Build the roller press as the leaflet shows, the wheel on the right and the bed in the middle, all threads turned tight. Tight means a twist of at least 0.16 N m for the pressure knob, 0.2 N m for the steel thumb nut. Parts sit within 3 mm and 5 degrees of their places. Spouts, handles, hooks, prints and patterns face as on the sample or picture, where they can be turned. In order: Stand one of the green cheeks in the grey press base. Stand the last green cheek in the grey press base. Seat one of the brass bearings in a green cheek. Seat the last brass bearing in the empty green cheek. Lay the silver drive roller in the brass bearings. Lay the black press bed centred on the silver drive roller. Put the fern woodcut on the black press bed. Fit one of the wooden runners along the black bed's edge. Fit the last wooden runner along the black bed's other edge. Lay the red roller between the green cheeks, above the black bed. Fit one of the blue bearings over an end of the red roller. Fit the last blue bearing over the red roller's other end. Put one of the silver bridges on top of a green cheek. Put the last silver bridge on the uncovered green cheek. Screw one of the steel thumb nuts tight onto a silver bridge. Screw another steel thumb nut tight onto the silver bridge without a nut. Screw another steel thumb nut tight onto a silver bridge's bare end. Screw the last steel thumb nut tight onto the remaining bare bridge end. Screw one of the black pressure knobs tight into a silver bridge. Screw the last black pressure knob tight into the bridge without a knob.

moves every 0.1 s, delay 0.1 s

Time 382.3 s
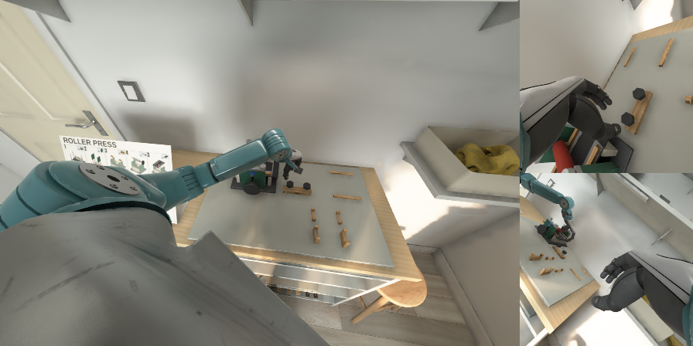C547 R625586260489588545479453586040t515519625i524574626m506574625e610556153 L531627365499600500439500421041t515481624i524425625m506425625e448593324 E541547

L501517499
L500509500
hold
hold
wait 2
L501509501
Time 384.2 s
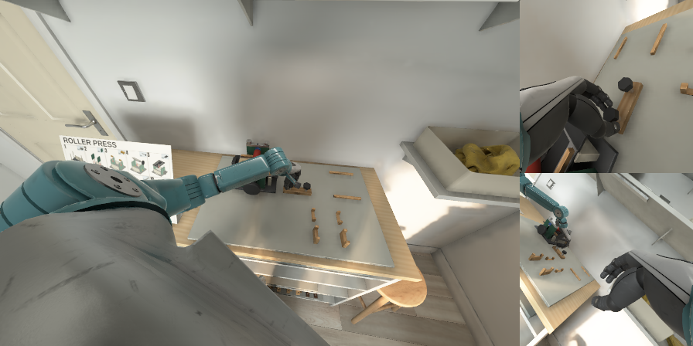C547 R625586260489588545479453586040t515519625i524574626m506574625e610556153 L532641364500600500438500421032t515477624i524430625m506430625e449597319 E541547

Lt500497500i500505500m500505500
Lt500497500i500505500m500506500
Lt501500500i500501500m500501500
Lt501493499i500503499m500503499
Lt501486496i499506498m500506497
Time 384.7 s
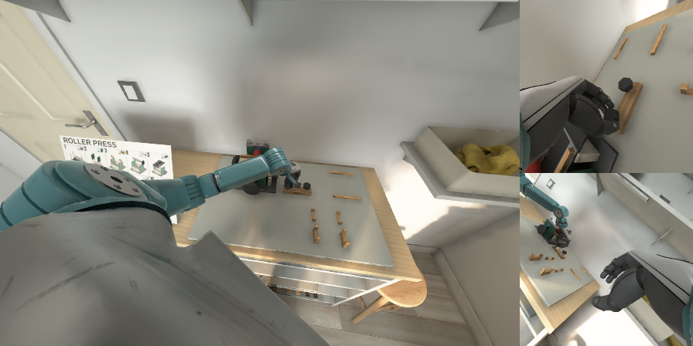C547 R625586260489588545479453586040t515519625i524574626m506574625e610556153 L532641365500600500438500421025t515475624i524435626m506435626e449597319 E541547

Lt501481495i499508497m500508496
hold
Lt501482495i499510497m499509496
Lm499509497
hold
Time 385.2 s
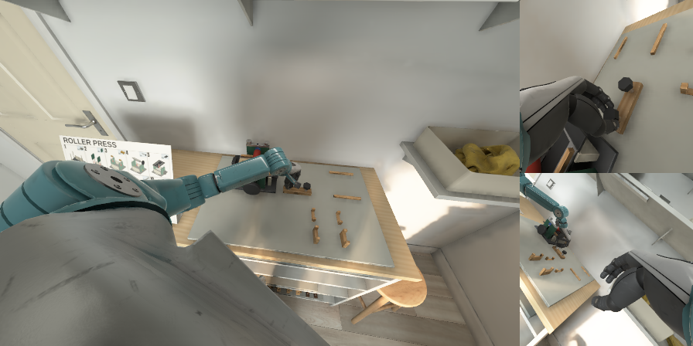C547 R625586260489588545479453586040t515519625i524574626m506574625e610556153 L532641364500600500438500421022t515473624i524436625m507436625e449597319 E541547

Lt501485496i498507498m500508497
Lt501487497i498506499m500506498
L500498500
L499489500
L497477501500499500500
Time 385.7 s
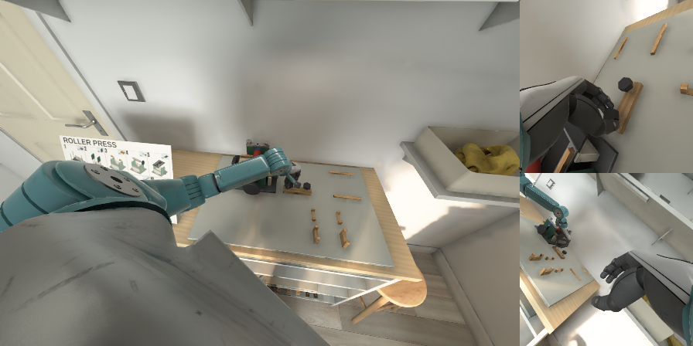C547 R625586260489588545479453586040t515519625i524574626m506574625e610556153 L532641364500600500438500421023t515473624i523435626m507436625e449597319 E541547

L494464501500498500500
L491454501500497500500i499508498
L489446501500496500500t501484496m499508497
L486440502500496500500t501483495i499509497m499509496
L484437502499495500500t501482495
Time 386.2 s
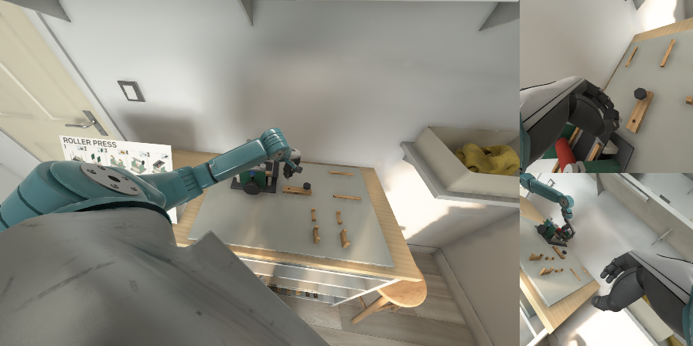C547 R625586260489588545479453586040t515519625i524574626m506574625e610556153 L529621365500600500442501419023t515473624i523436626m506436625e447592324 E541547

L480439502499494500500e498477518
L466453503500489501500i499509497
L450471506500484501500
L445496506499483500500
L448515506499484500500
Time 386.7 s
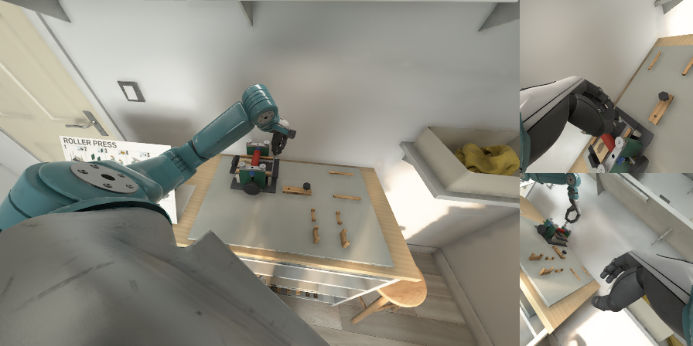C547 R625586260489588545479453586040t515519625i524574626m506574625e610556153 L513595367500600500456501410022t515473624i524436625m506436625e441583330 E541547

L460527504500487501500
L472528503500491501500t501487497i499506498m500506498
L483523502500494500500
L489516502500496500500
L495508501
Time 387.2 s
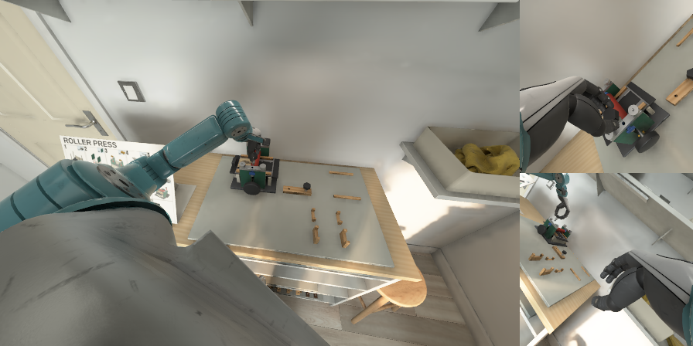C547 R625586260489588545479453586040t515519625i524574626m506574625e610556153 L494605369500600500476500403023t515474624i524436625m506436625e424585322 E541547

L498503500
hold
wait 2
L501500500
L503502500500500501500
L503504501
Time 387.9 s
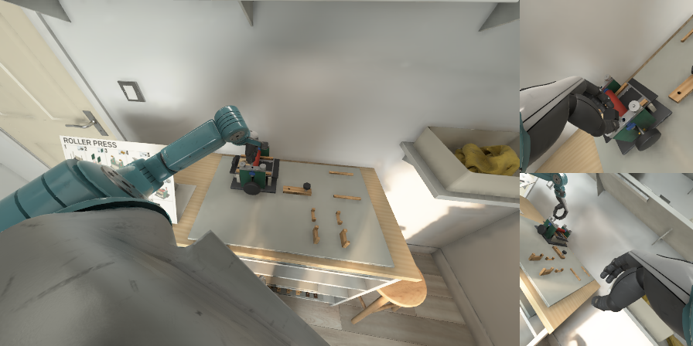C547 R625586260489588545479453586040t515519625i524574626m506574625e610556153 L493608369500600500477500403023t515474624i524436625m506436625e423585321 E541547

L502504500
L501504500
L500505500
L500505500
L500505500
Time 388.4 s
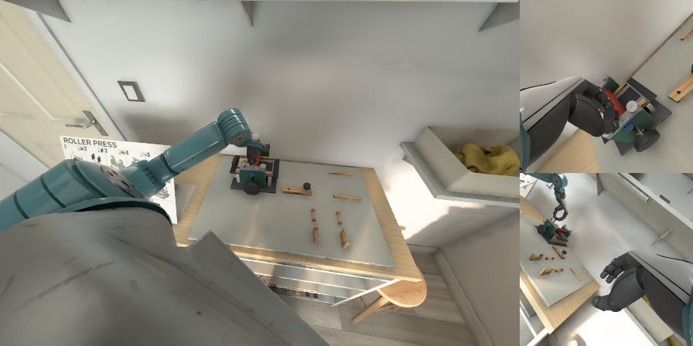C547 R625586260489588545479453586040t515519625i524574626m506574625e610556153 L494610369499600500477500403023t515474624i524436625m506436625e424586321 E541547

L500505500
L500505500
L500504500
Lt500486496
L500500500t501483495i499508498m500508497
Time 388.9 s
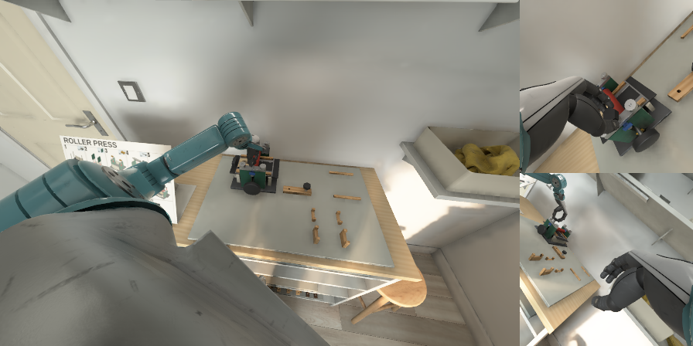C547 R625586260489588545479453586040t515519625i524574626m506574625e610556153 L494612369500600500477500403022t515473624i524436625m506436625e423587320 E541547

hold
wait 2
L501500500
hold
L500500499500503500500t501488497i498507498m500506498
L500500498500512500500
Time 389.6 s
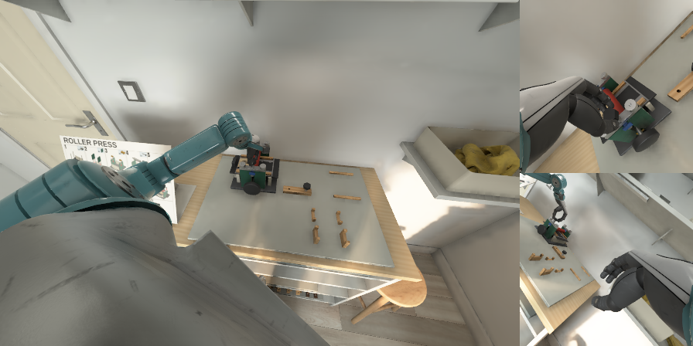C547 R625586260489588545479453586040t515519625i524574626m506574625e610556153 L494612369499600500477500403022t515473624i524436625m506436625e423587320 E541547

L499501497500526500500
L499501497500543500500t501487496m500507497
L499501497499554500500t501485496i499509498m500508497
L499500498499555499500t501484495i499510497m500510496
L499500499499553499500i499511497
